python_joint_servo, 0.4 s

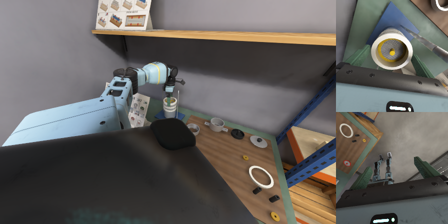R joints 146 43 -101 90 121 -108 49, 431 -259 483, 0 -1 -100, 0 -100 1, 110. L joints 105 78 -99 59 94 -84 -54, 403 699 165, 0 0 -100, -58 -82 0, 109. Torso joints 493. Base. Head 64 38. Camera 84 78 600, 34 71 -62, 90 -44 0
right.servo_j([2.551, 0.749, -1.766, 1.566, 2.113, -1.892, 0.848])
right.gripper.move(0.110)
left.servo_j([1.838, 1.358, -1.732, 1.028, 1.646, -1.466, -0.950])
left.gripper.move(0.109)
torso.move(0.493)
base.move(0.000, 0.000, 0.000)
head.move(1.118, 0.664)

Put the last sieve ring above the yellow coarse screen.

left.servo_j([1.858, 1.368, -1.719, 1.046, 1.629, -1.492, -0.941])
left.gripper.move(0.110)
head.move(1.116, 0.664)
